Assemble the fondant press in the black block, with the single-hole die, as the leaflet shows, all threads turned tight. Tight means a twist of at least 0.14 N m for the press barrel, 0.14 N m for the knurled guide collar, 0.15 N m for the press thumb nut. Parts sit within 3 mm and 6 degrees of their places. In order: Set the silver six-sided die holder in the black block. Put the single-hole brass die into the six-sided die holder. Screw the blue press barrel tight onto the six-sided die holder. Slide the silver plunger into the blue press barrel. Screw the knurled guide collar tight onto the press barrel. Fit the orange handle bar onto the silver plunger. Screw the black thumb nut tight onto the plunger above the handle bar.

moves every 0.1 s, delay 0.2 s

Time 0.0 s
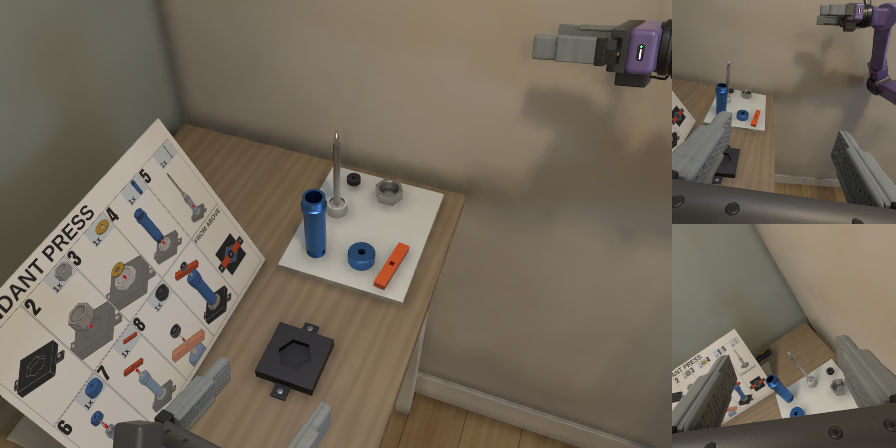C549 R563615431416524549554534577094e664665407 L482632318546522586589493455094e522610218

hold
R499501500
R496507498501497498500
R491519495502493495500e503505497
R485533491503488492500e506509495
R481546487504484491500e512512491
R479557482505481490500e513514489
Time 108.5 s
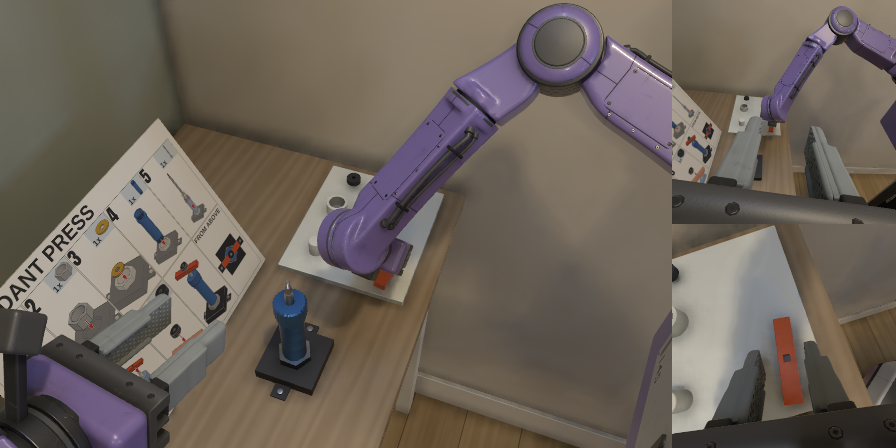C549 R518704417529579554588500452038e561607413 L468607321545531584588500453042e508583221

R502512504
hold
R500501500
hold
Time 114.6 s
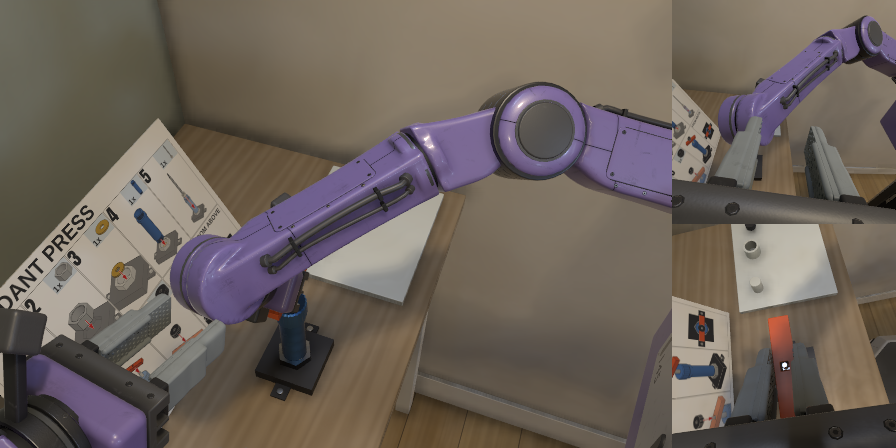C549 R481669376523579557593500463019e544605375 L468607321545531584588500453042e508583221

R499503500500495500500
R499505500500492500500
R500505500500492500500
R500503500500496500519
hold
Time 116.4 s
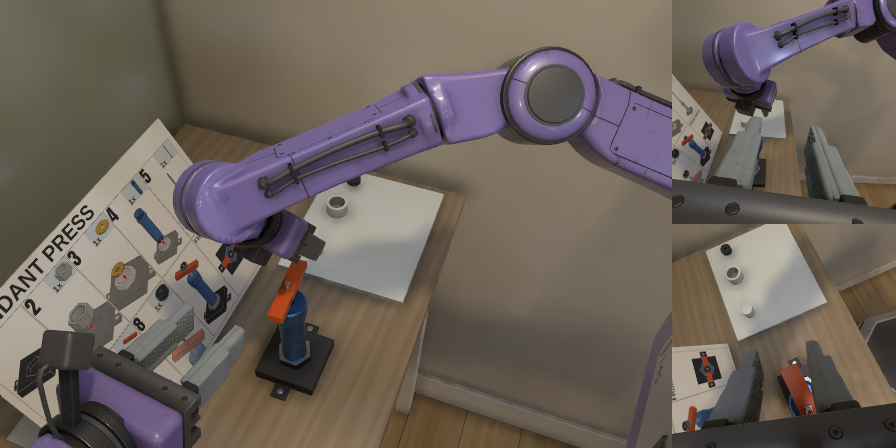C549 R485663391534584543578500437042e547600383 L470623329543526587590500456042e504586223

R515513545495549509500 L507558532506493498500
R513515544497550511500 L507558534507493497500
R511516545499551511500 L507558535506493497500
R511518545500552511500 L507558535506494498500
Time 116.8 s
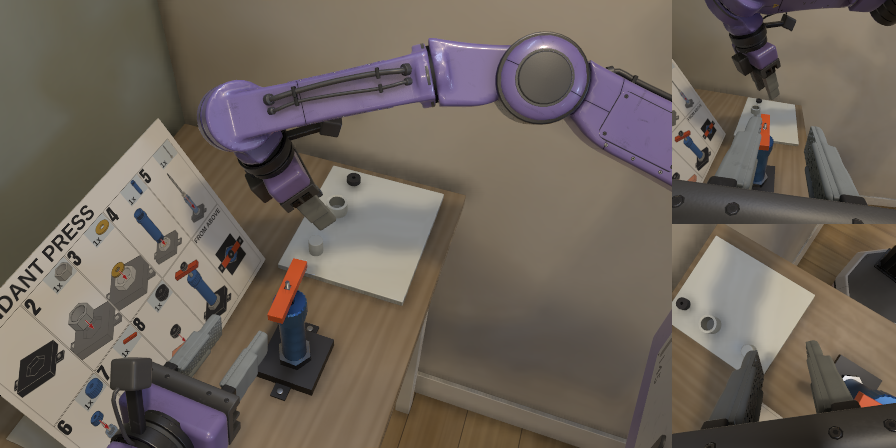C549 R491667408542590513530500405042e550603394 L472644341537518591593500463042e495594229

R510519546502553511500e525502536 L508554534505495499500
R510521547504554511500 L508544531504496499500
R509522550506555511500 L507532526503497499500
R510525553508556510500 L504517517
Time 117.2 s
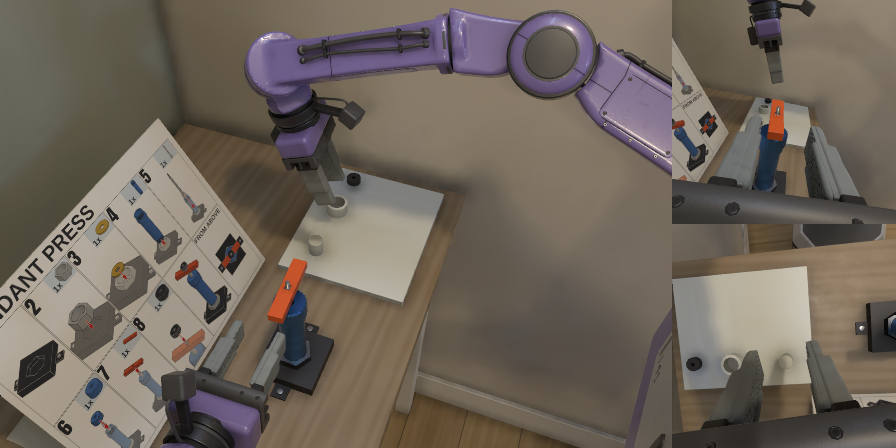C549 R494674424529595490466500406042e557604406 L474664353531511594595500468042e487608238

R511526555510557509500 L502507507
R511529556511556507500
R512531557511553505500
R512534556511547502500
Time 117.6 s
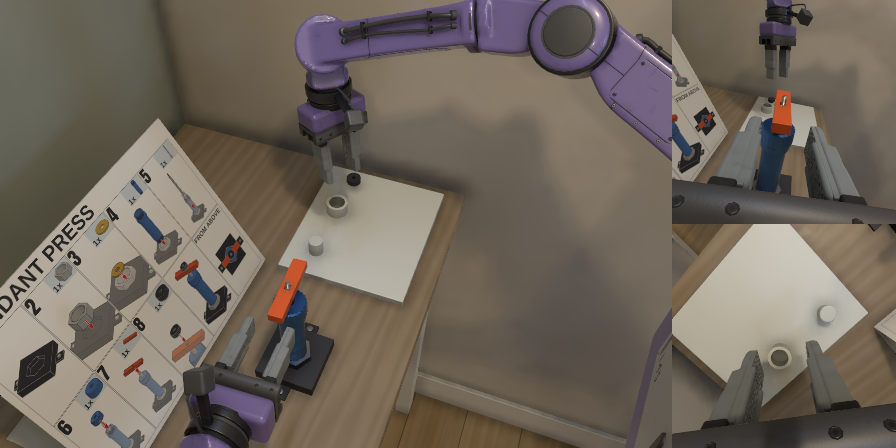C549 R498683443508599486413500450042e565604416 L476670359530509595595500470042e484615244

R512535553510541501500 L499500501
R509532541508531500500
R507526529506521500500
R504516515503510500500
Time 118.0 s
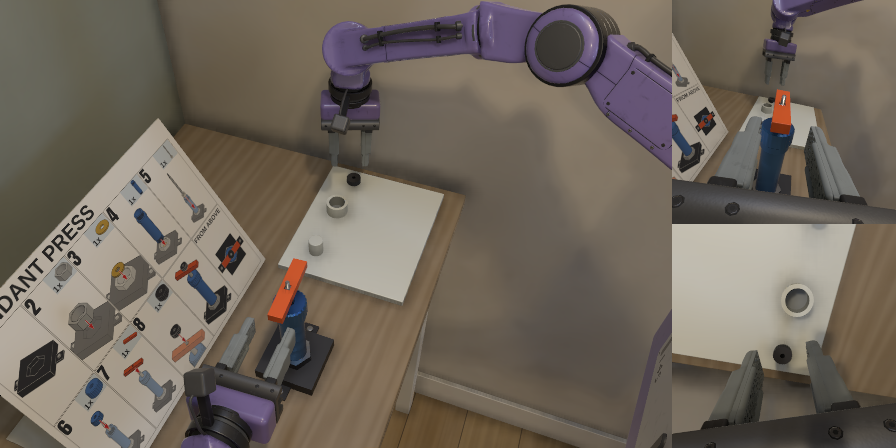C549 R502695462500600496400500505042e567609420 L476670359529509595596500471042e484615244

hold
hold
R499500499
hold
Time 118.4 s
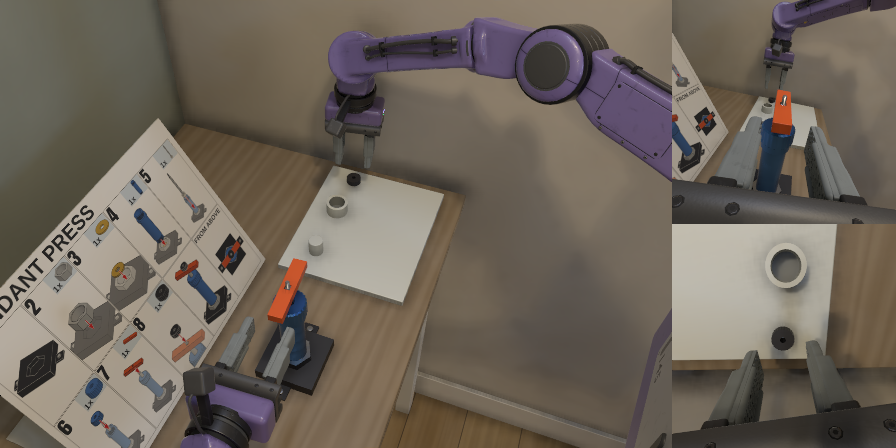C549 R503700468500600500402500519042e566616420 L476670359529509595596500470042e484615244

R499502499500500500500 L500500501
R500514499 L502502507
R501528499 L503504513
R501535500 L505504517500499500500
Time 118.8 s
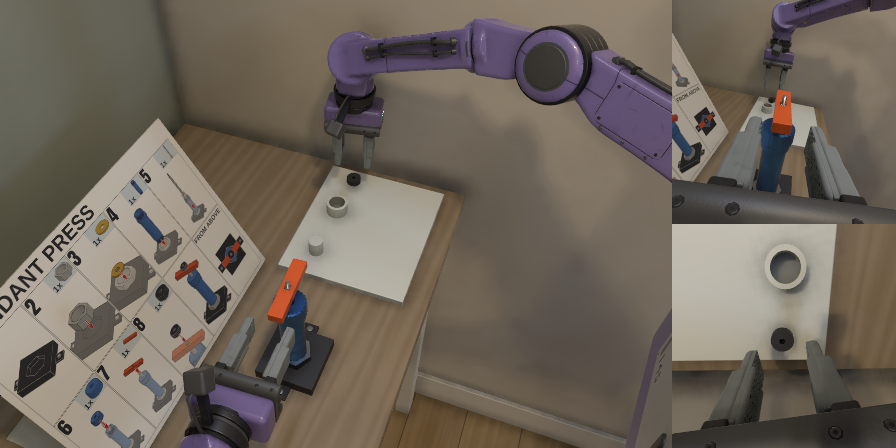C549 R503701468500600500402500519042e565616420 L476670359529509595596500470042e484615244

R501532500 L504503518
R500519500 L504502514
L504500511
hold
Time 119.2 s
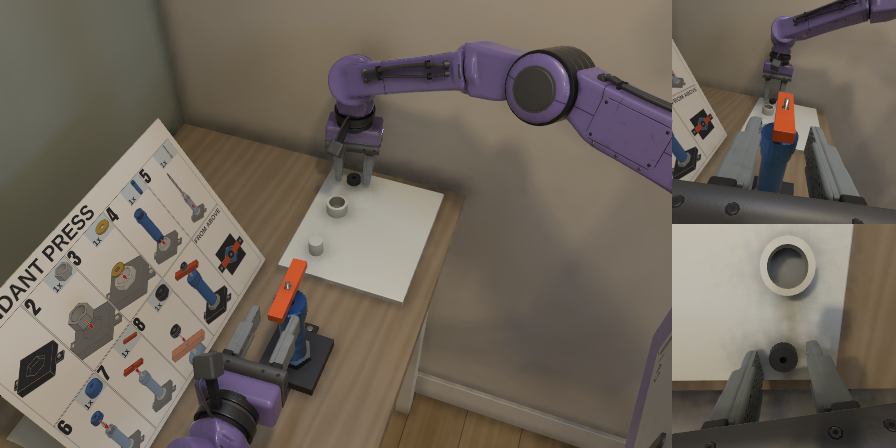C549 R503712468500600499402500519042e564623419 L477671365529509595596500471042e483616248

hold
hold
R500500500500500500460 L500500500500500500460
R500500500500500500460 L500500500500500500460
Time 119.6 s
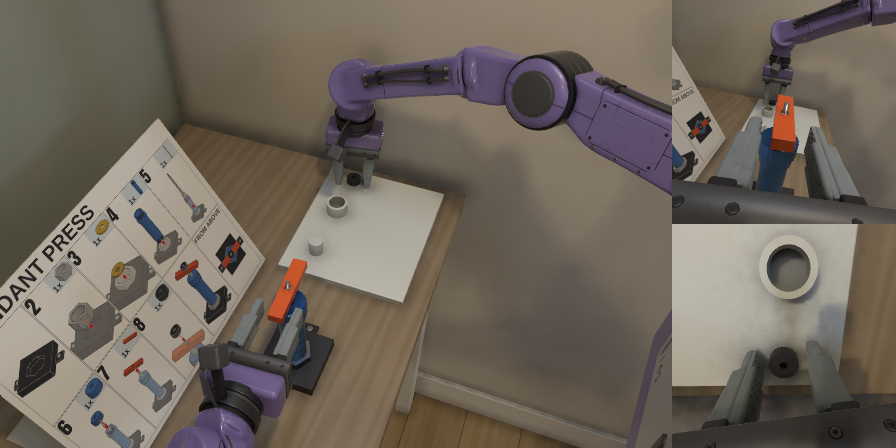C549 R503713467500600500402500519042e564625419 L478671367529509595596500471042e483617250

R500500500500500500470 L500500500500500500464
hold
hold
hold
hold
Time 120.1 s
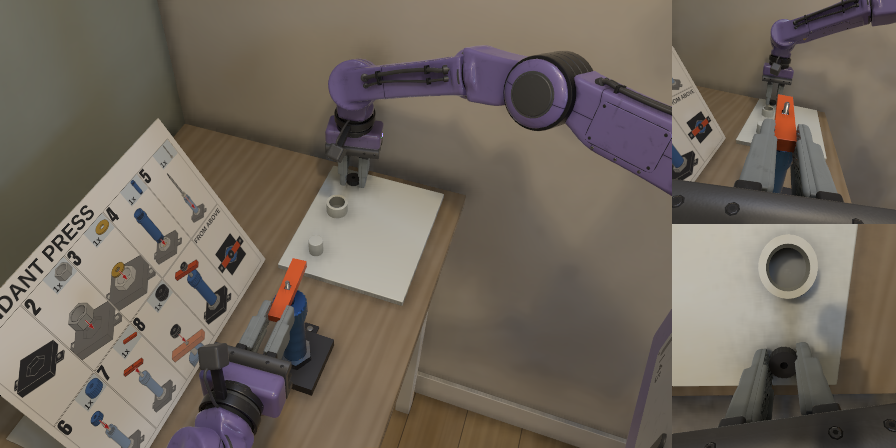C549 R503713468500600500402500519025e564625419 L478671367529509595596500471019e483617250

hold
R500485497500493500500e505485504
R499470492500483500500e508471506
R495456480500464500500e512455504
R493454467500448499500e513453500
R491457458500437499500e514456499
R491464455500432499500
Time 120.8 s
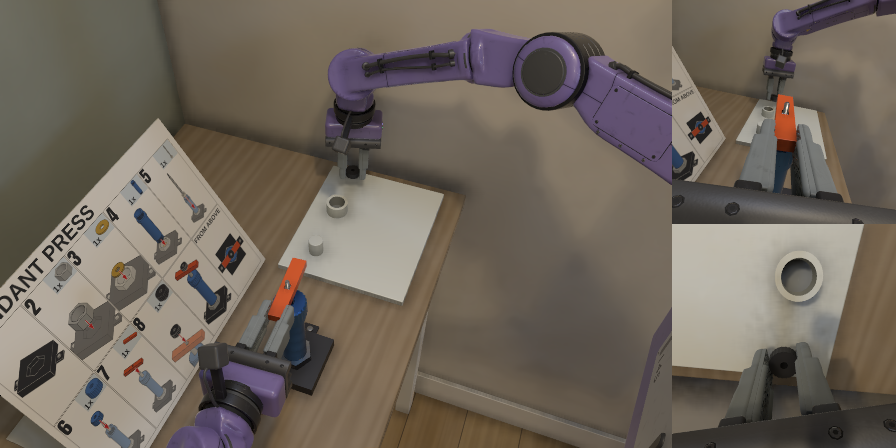C549 R503705465499600500400499500025e566616421 L478671367529509595596500471019e483617250

R491470456500430500500
R491474458499430500500
R491476459499430500500e510487501
R491478460500430499500e508493502
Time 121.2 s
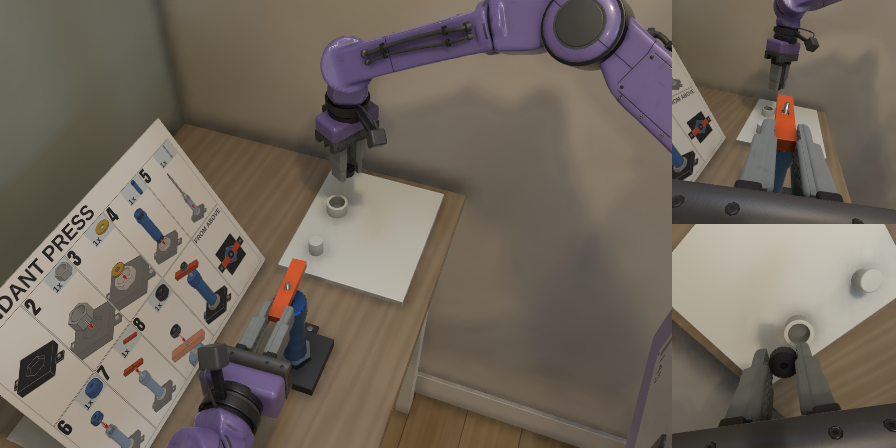C549 R500691450500600501431500428025e571602420 L478671367529509595596500471019e483617250

R491479460500430500500e507496503
R491480461500430500500e504498502
R492481462500430500500e502498501
R492482462500430500500e500501501
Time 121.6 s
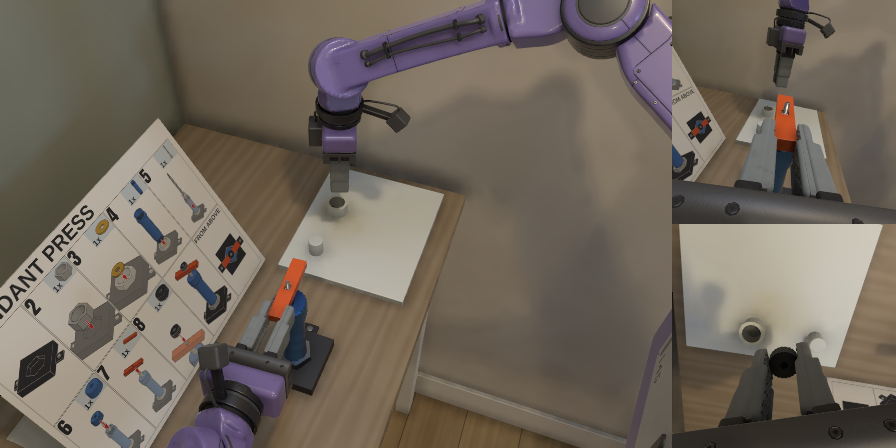C549 R496683436500600500510500400025e574599421 L478671367529509595596500471019e483617250

R491483461500430500500e498503500
R491483461500431500500e496505500
R491483460500431500500e495505499
R491482459499430500500e492505497
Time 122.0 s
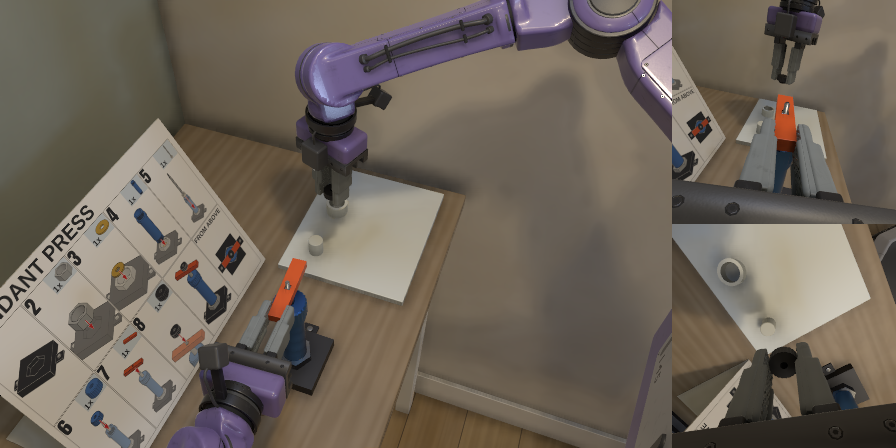C549 R494676422500600500582500443025e575598421 L478671367529509595596500471019e483617250

R490483458499430500500e489506495
R490483456500430500500e487505493
R489483454500430500500e485506491
R489482451500431500500e482507489
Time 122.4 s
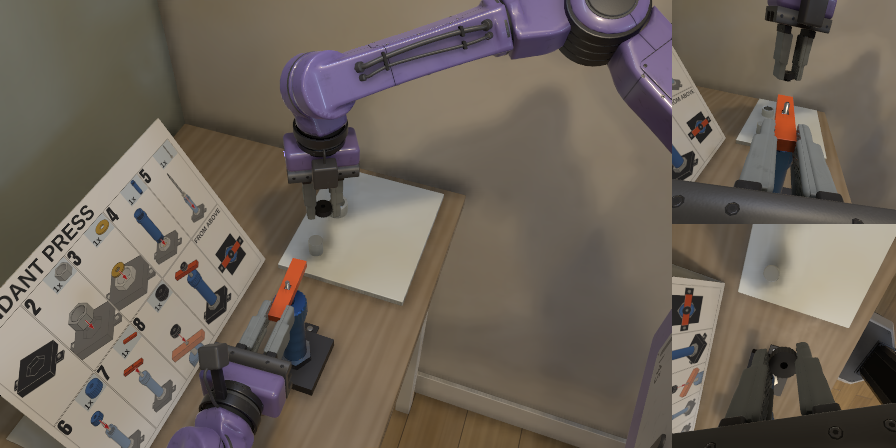C549 R490670408500600500597500525025e572600420 L478671367529509595596500471019e483617250

R487482447500432500500e479507485
R487483445500436500500e476507481
R488490451500448500500
R490496462499463500500
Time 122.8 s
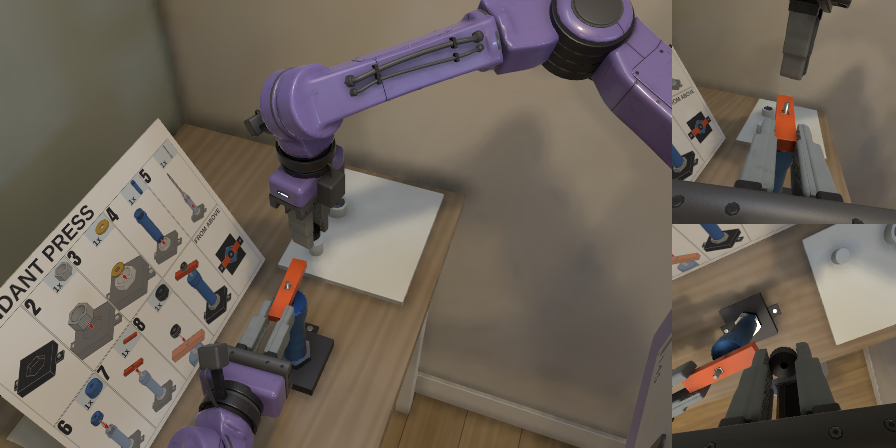C549 R487663390500600500545500589025e566602416 L478671367529509595596500471019e483617250

R494500478499480500500
R497500491
hold
hold
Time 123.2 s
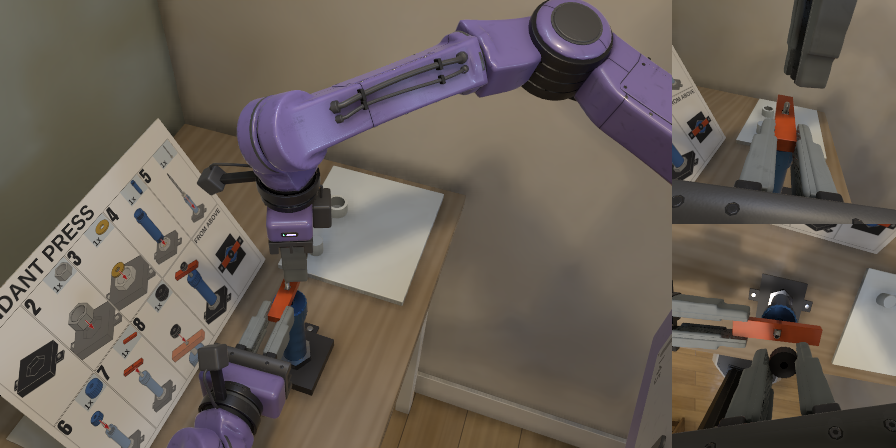C549 R483661375500600500494500600025e559604410 L478671367529509595596500471019e483617250

hold
R495506500
R490511500
R490514500
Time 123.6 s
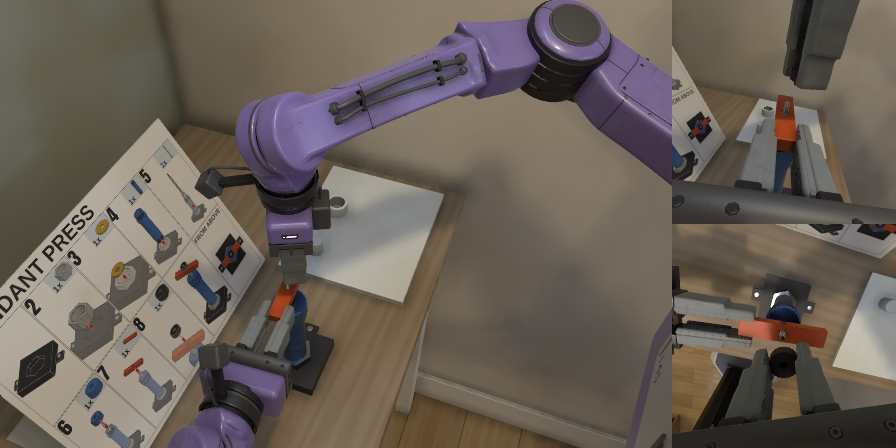C549 R483661375500600500493500600025e559605410 L478671367529509595596500471019e483617250

R494511500
R499509500
R501507500
R501505500
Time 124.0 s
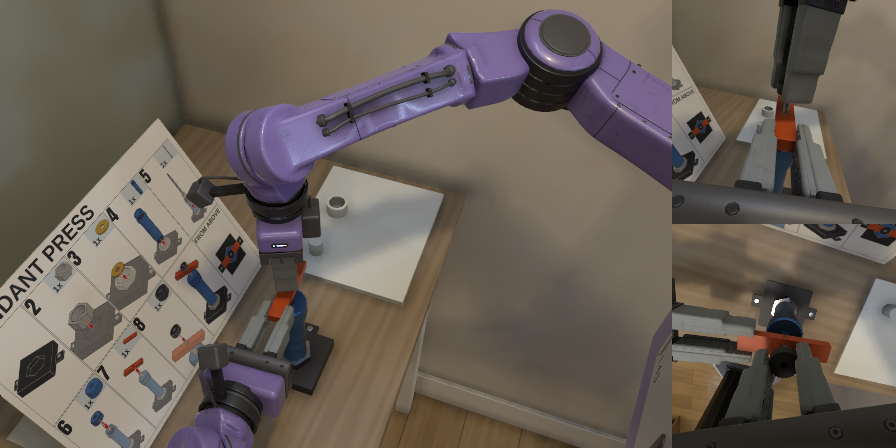C549 R480665375500600500493500600025e557607408 L478671367529509595596500471019e483617250

hold
hold
hold
R500502500
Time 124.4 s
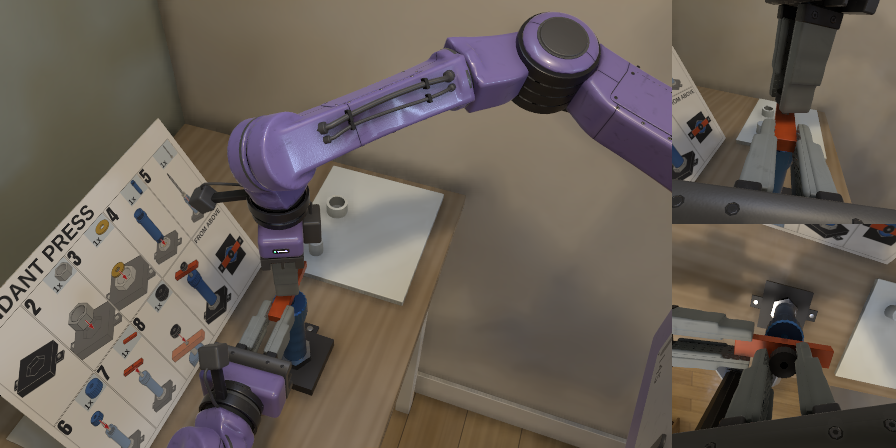C549 R480667375500600500493500600025e557608408 L478671367529509595596500471019e483617250

R500504500500503500500
R500505500500518500500
R500502500500536500500e501493498
R500502500500553500500
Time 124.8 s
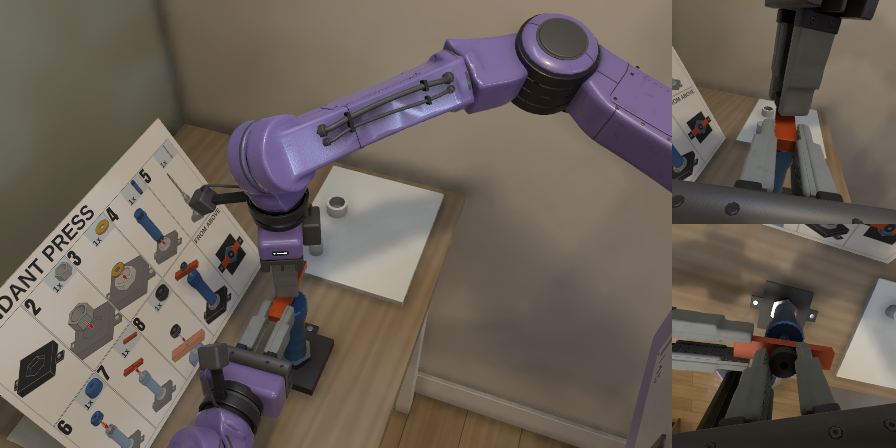C549 R480668375500600500495500600025e557608408 L478671367528509595596500471019e483617250

R500502500500563500500
R500502500500568500500e501482492
R500502500500569500500
R500502500500569500500
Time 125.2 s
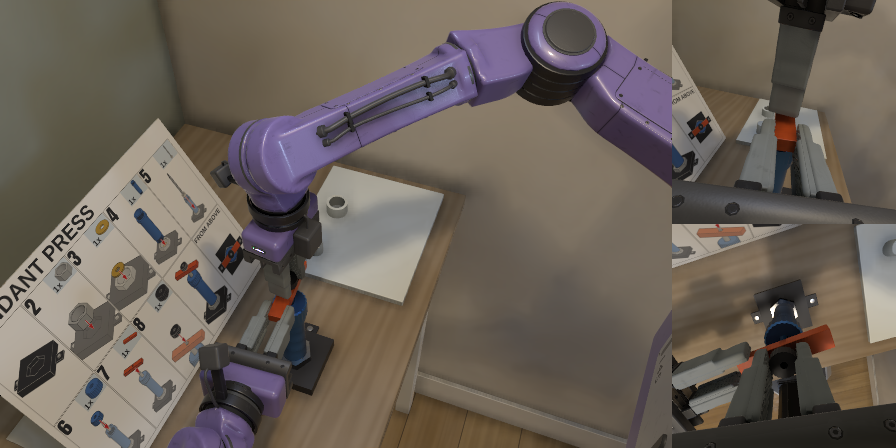C549 R480668375500600500555500583025e557604407 L478671367528509595596500471019e483617250

R500502500500570500500e501482488
R500502500500570500500
R500502500500570500500
R500502500500569500500
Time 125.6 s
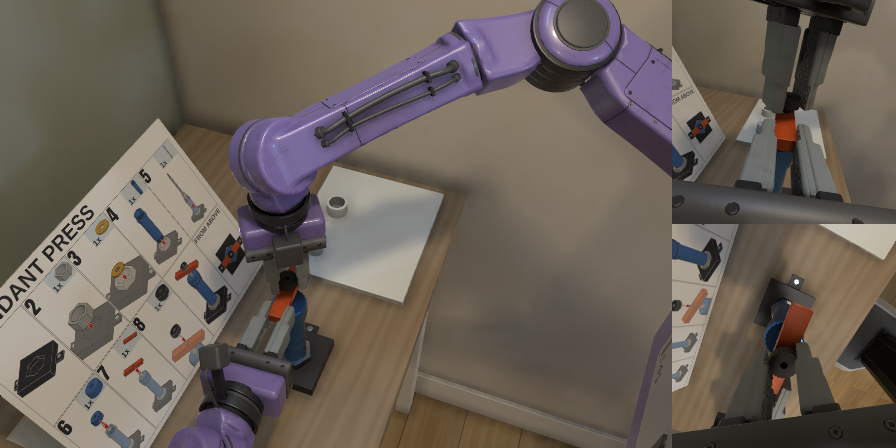C549 R480668375500600500599500514025e558597403 L478671367529509595596500471019e483617250

R500502500500570500500e500483483
R500502500500569500500
R500502500500570500500
R500502500500569500500
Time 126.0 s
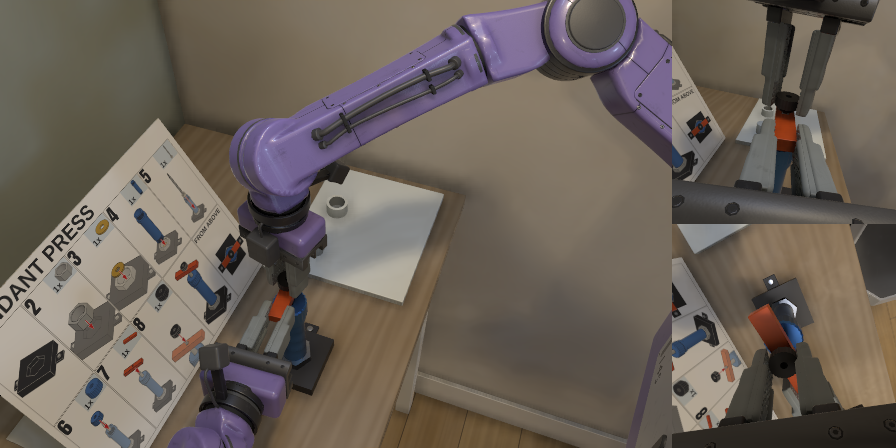C549 R480668375500600500576500435025e558590397 L478671367529509595596500471019e483617250

R500502499500570500500e499487478
R499502499500569500500
R499502500500570500500
R499502500500569500500
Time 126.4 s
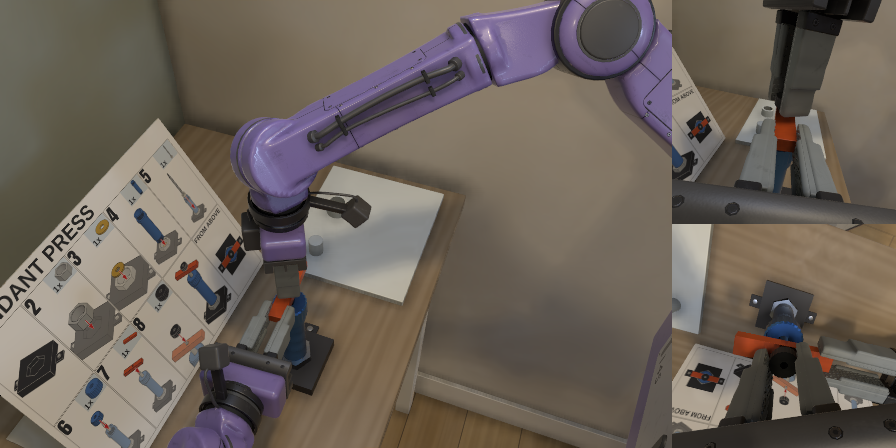C549 R480668375500600500501500400025e558585390 L478671367529509595596500471019e483617250

R500502500500570500500e498492476
R499502500500569500500
R499502500500569500500
R499502500500564500500e498497481
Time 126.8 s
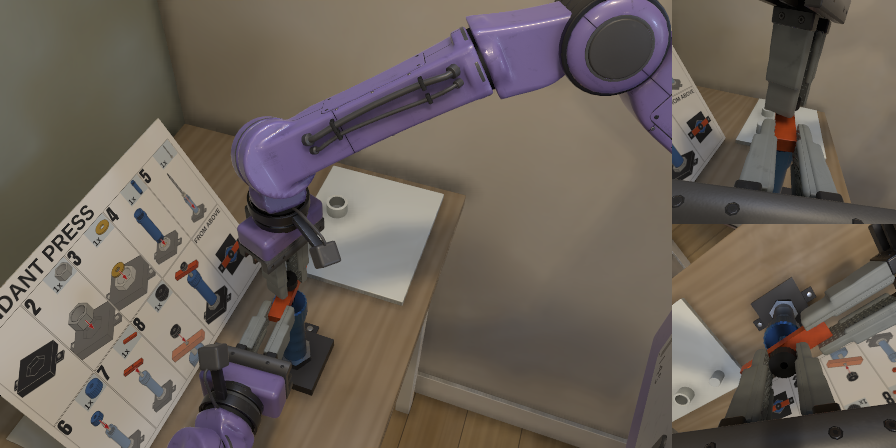C549 R480668375500600500426500433025e557581381 L478671367529509595596500471019e483617250

R499502500500556500500e499499489
R500502500500536500500
R500502500500518500500
hold
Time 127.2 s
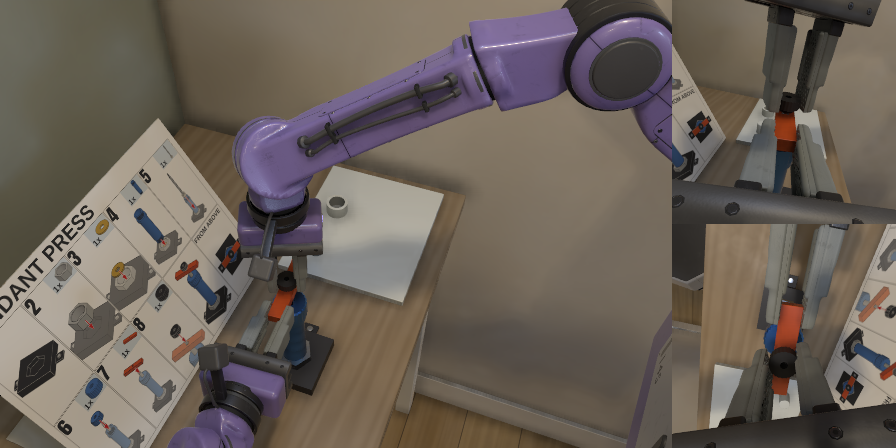C549 R480668375500600500400500502025e557580375 L478671367528509595596500472019e483617250

hold
hold
R500502500500481500510
R500502500500462500508
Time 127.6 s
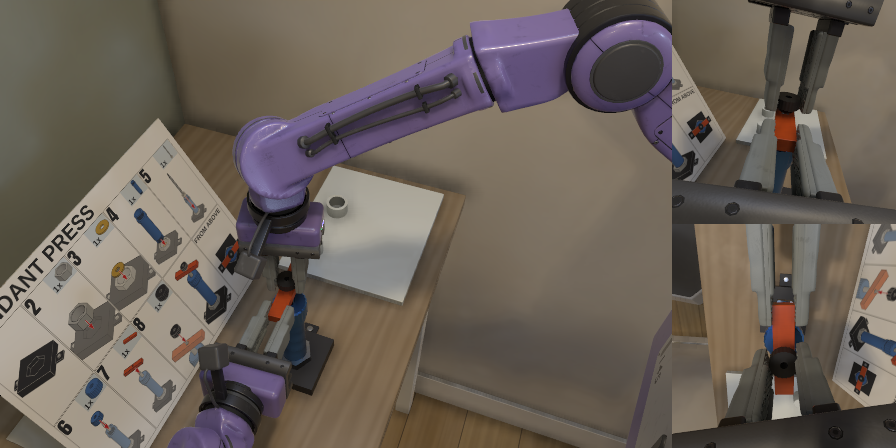C549 R480668375500600500401500511025e557580374 L478671367528509595596500471019e483617250

R500501500500444500500e501504523
R500499500500436500500
R500499500500432500500
R500499500500430500500
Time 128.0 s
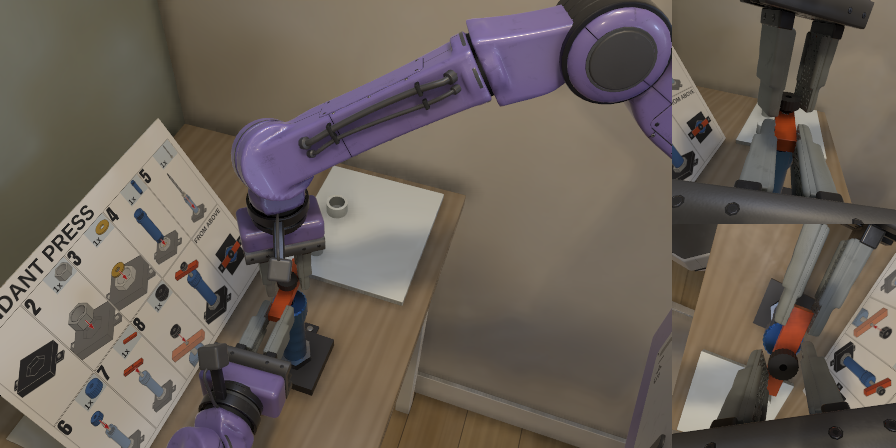C549 R480669375500600500406500465033e557580378 L478671367529509595596500471019e483617250

R500499500500430500500
R501499500500430500500e501513526
R500500500500430500500
R501501501500430500500
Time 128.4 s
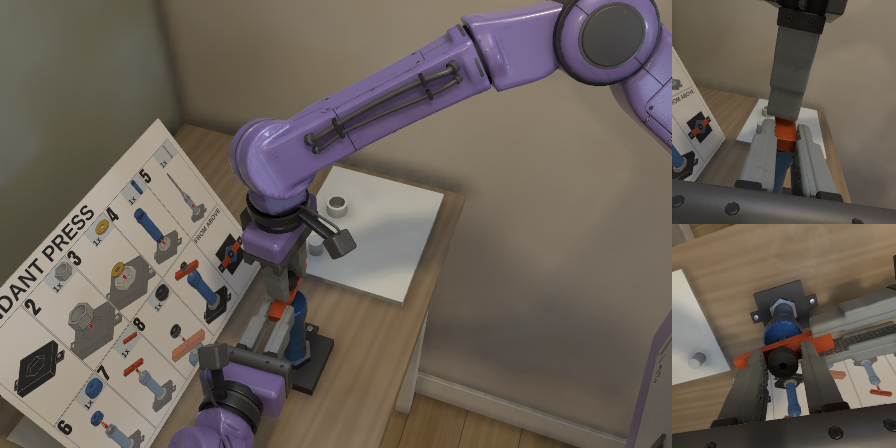C549 R480668375500600500465500406033e557583386 L478671367529509595596500471019e483617250

R500500500500430500500
R500500500500430500500e500517521
R500500499500430500500
R500500500500430500500
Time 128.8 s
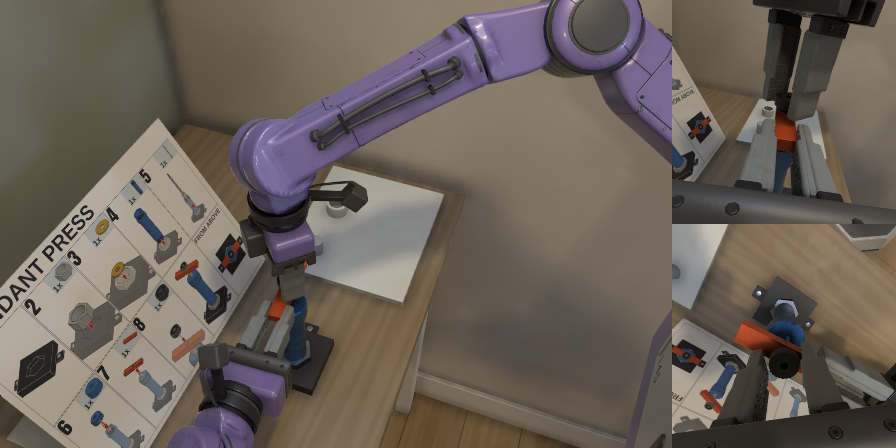C549 R480668375500600500548500413033e558588395 L478671367529509595596500471019e483617250

R500500500500430500500e499519516
R501500500500430500500
R501500500500430500500
R500500500500430500500e499521513
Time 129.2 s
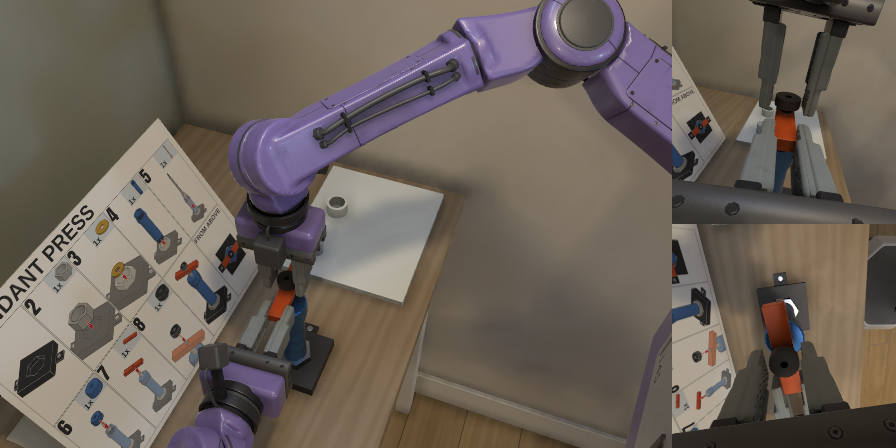C549 R480668375500600500598500480033e558594401 L478671367529509595596500471019e483617250

R500500500500430500500
R500500500500431500500
R500501500500436500500e499519508
R500500500500447500467
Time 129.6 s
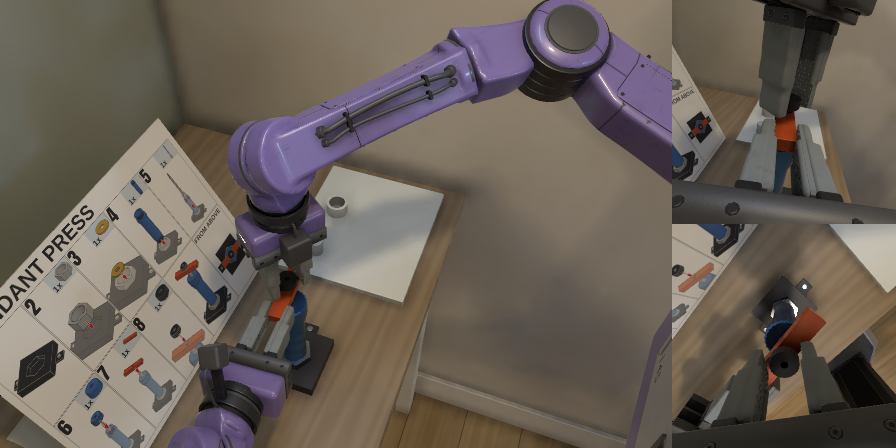C549 R480668375500600500579500561033e557602406 L478671367529509595596500471019e483617250

R500500500500481500500
R500500500500519500500
R500500500500549500500e501487495
R500500499500564500500
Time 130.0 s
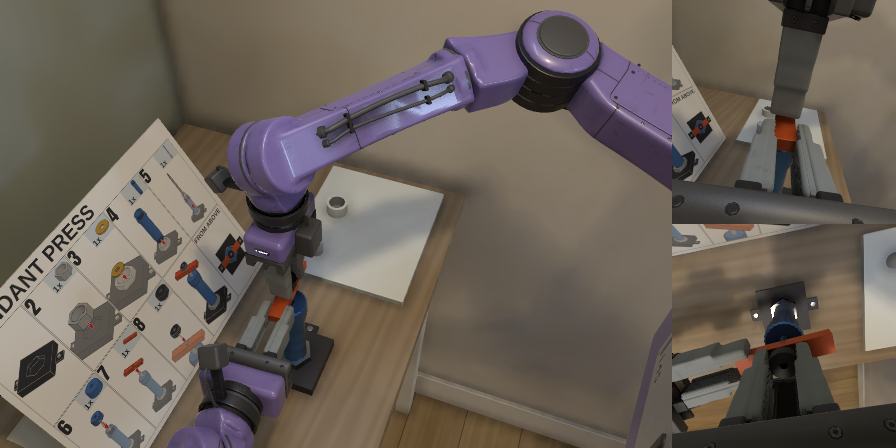C549 R480668375500600500540500592024e557607408 L478671367529509595596500471019e483617250

R500500500500569500500
R500500500500570500500e501481489
R500500500500570500500
R500500500500570500500
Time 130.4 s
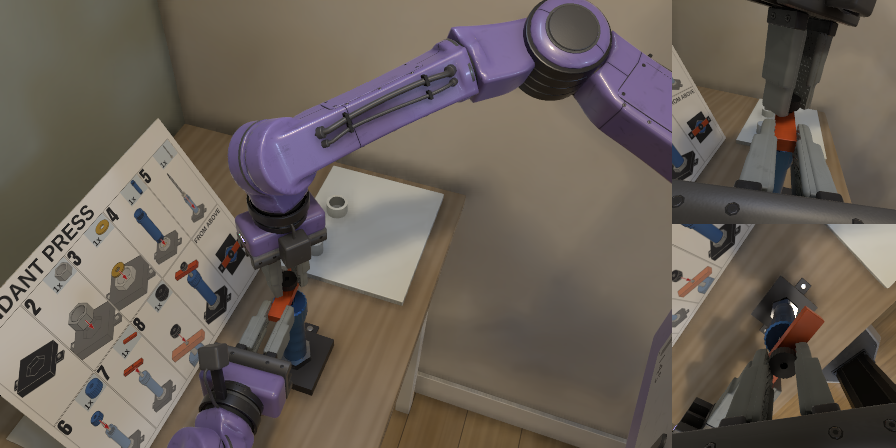C549 R480668375500600500592500539024e557601406 L478671367528509595596500471019e483617250

R500500500500570500500e500481486
R500500500500570500500
R500500500500570500500
R500500500500570500500e500483481
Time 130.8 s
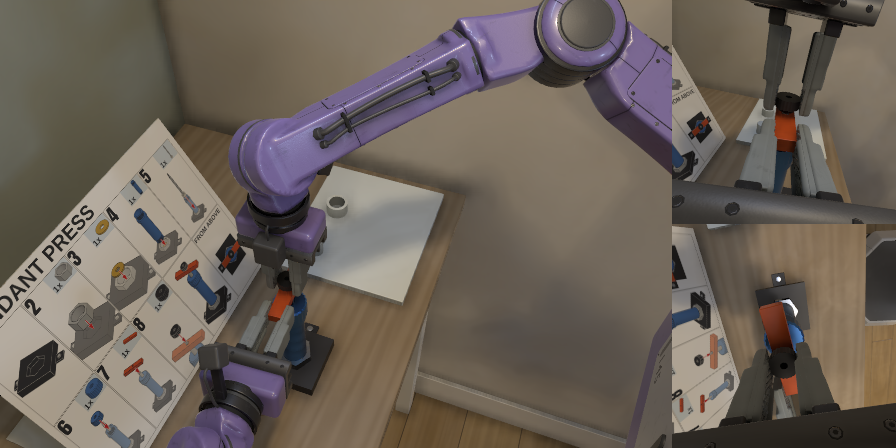C549 R480668375500600500590500456024e558594401 L478671367529509595596500471019e483617250

R500500500500570500500
R500500500500570500500
R500500500500571500500e499487479
R500500500500571500500
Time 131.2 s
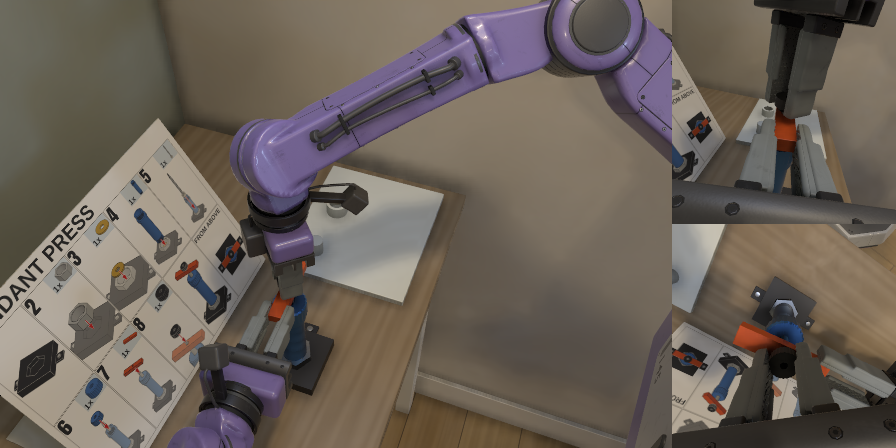C549 R480668375500600500525500403024e558588394 L478671367529509595596500471019e483617250

R500500500500570500500
R500500500500570500500
R500500500500570500500
R500500500500569500500e498493477
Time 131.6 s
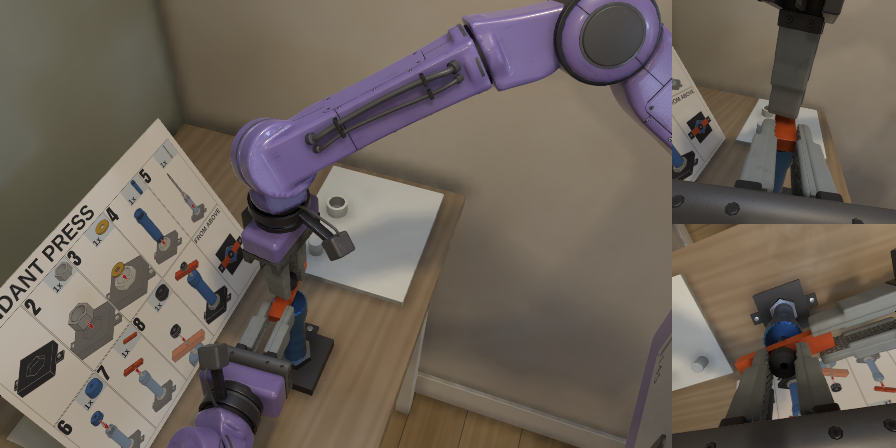C549 R480668375500600500442500418024e558583386 L478671367529509595596500471019e483617250

R500500500500564500500
R500500500500556500500
R500500500500537500500
hold
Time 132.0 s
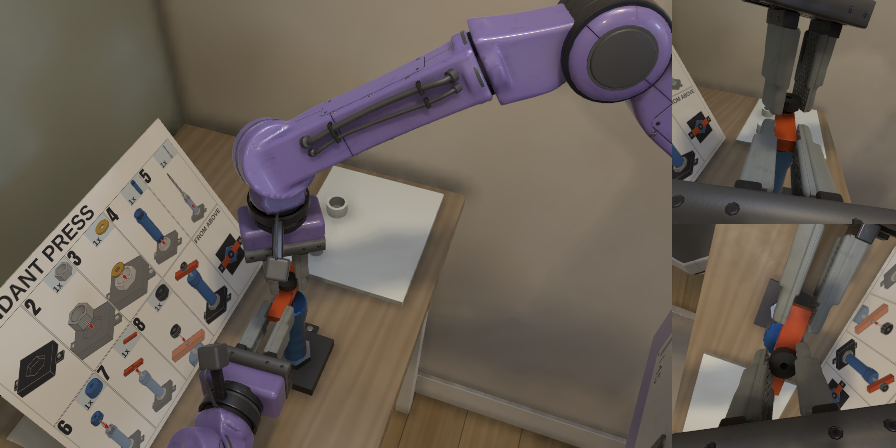C549 R480668375500600500401500487024e557580378 L478671367529509595596500471019e483617250

hold
hold
hold
R500500500500482500510
R500500500500463500509
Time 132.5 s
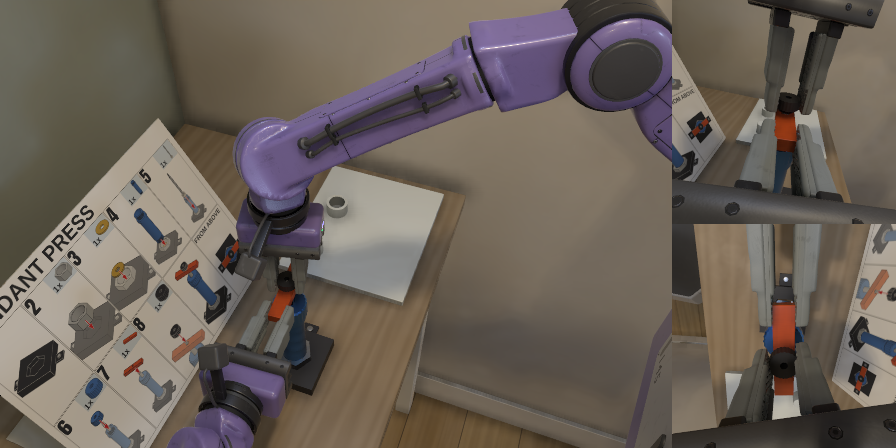C549 R480668375500600500401500510024e557580374 L478671367529509595596500471019e483617250

R500500500500444500500
R500500500500436500500e501506526
R501500500500431500500
R500500500500430500500
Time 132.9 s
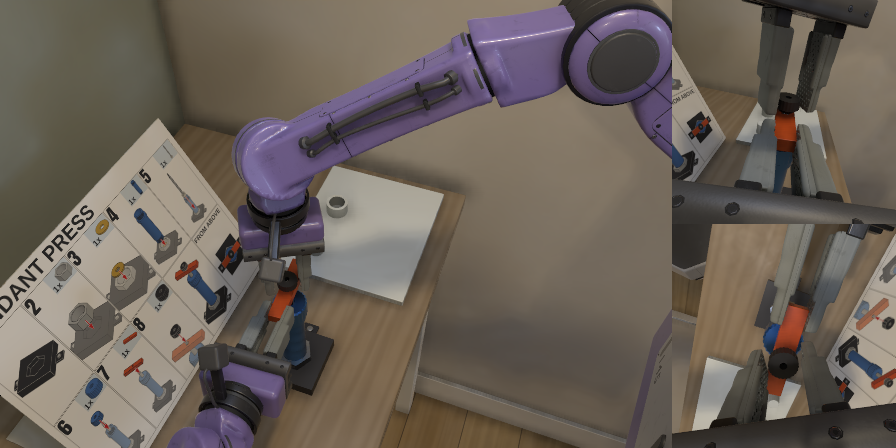C549 R480668375500600500403500475033e557580378 L478671367529509595596500471019e483617250

R500500500500430500500
R500500500500430500500
R500499500500430500500e501515525
R501500500500430500500
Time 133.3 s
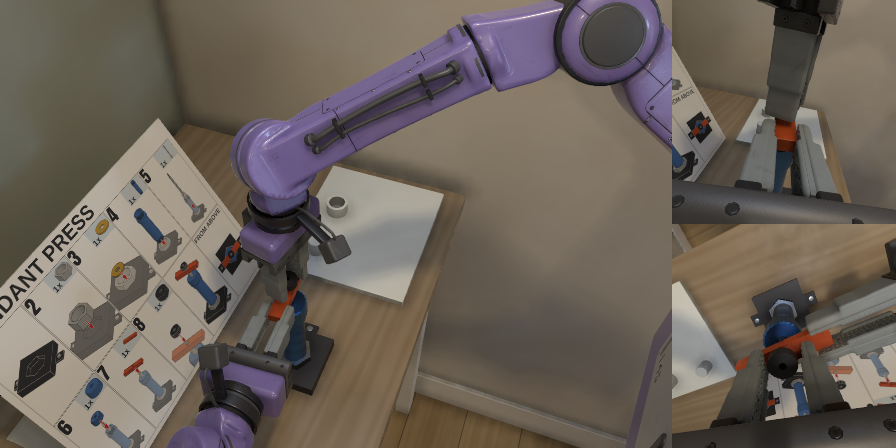C549 R480668375500600500455500410033e557583387 L478671367529509595596500471019e483617250

R500500501500430500500
R500500501500430500500
R500500500500430500500e499518519
R500500499500430500500
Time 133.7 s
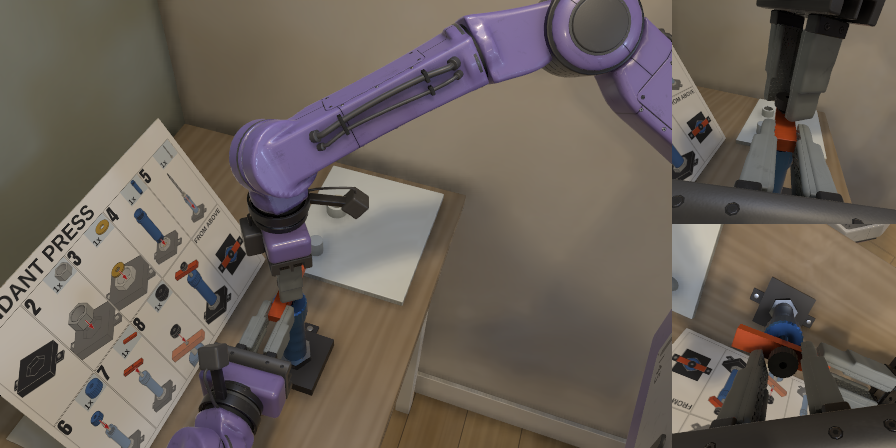C549 R480668375500600500539500408033e558588395 L478671367529509595596500471019e483617250

R500500500500430500500
R500500500500430500500e499521515
R500500500500430500500
R500500500500430500500
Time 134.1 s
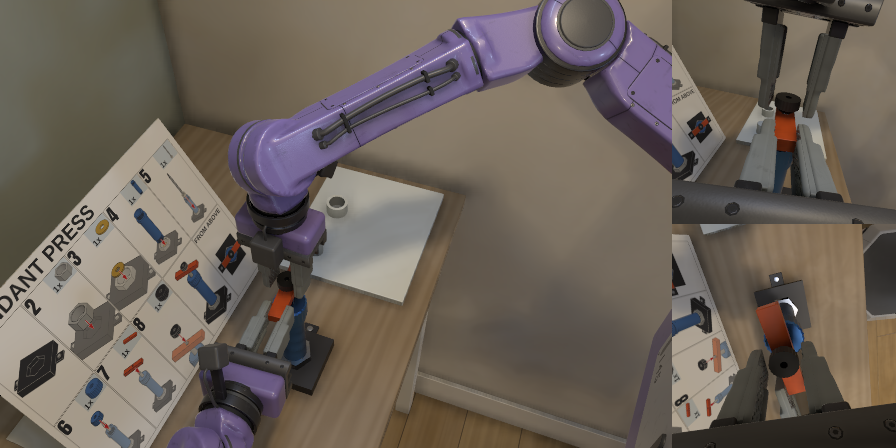C549 R480668375500600500595500470033e557595401 L478671367529509595596500471019e483617250

R500500500500430500500e500520511
R500500500500431500500
R501501500500436500500
R500500500500447500467
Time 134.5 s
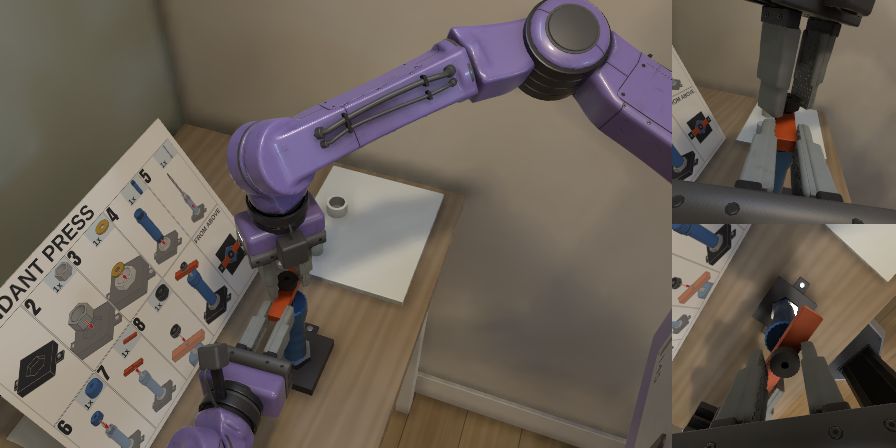C549 R480668375500600500585500553033e557602406 L478671367529509595596500471019e483617250

R500500500500482500500e500507503
R500500500500519500500
R500500500500549500500
R500500500500563500500e502482493
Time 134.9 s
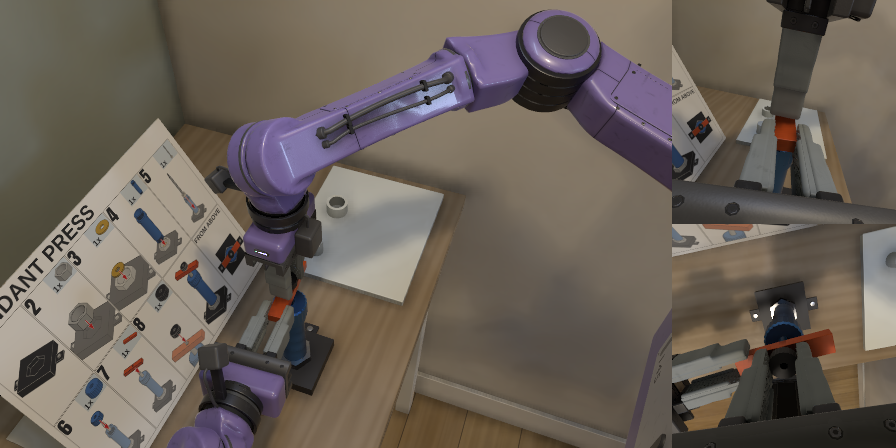C549 R480668375500600500537500593025e557607408 L478671367529509595596500471019e483617250

R500500500500569500500
R500500500500570500500
R500500500500570500500e501481488
R500500500501570500500
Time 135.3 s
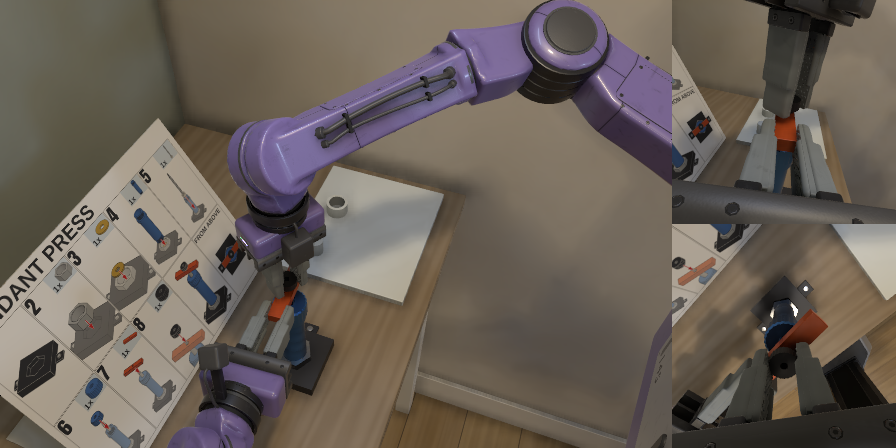C549 R480668375500600500587500549024e557602406 L478671367528509595596500471019e483617250

R500500500501570500500
R500500500501571500500e500482485
R500500500500571500500
R500500500500570500500
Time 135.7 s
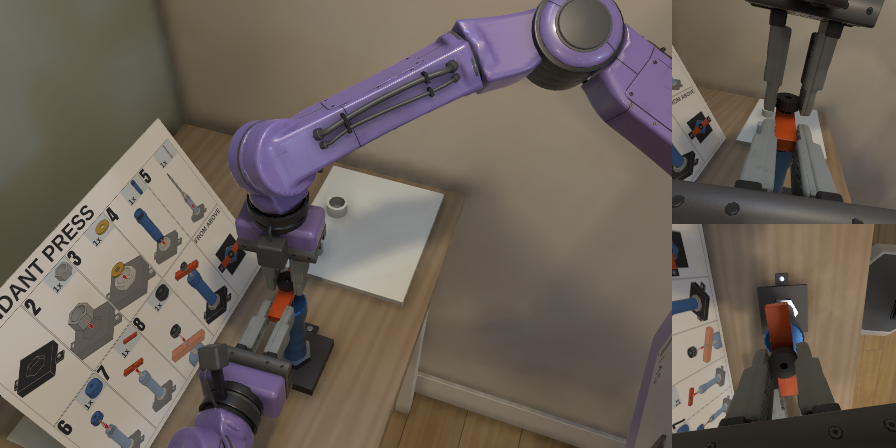C549 R480668375500600500594500466024e558594401 L478671367528509595596500471019e483617250

R500500500500570500500
R500500500501570500500e499485479
R500500500500570500500
R500500500500570500500
